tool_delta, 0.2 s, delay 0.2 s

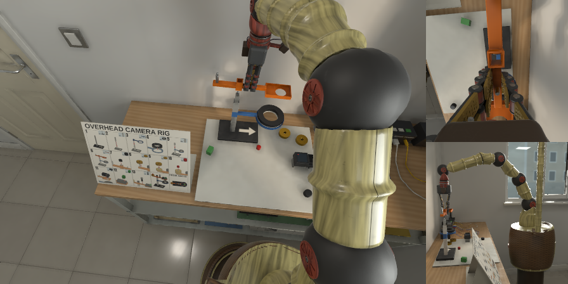R 140 565 589, 0 100 0, 14 0 99, 15. Camera 1729, 0 86 51, 100 0 0

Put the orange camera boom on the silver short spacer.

R502504509499501497491
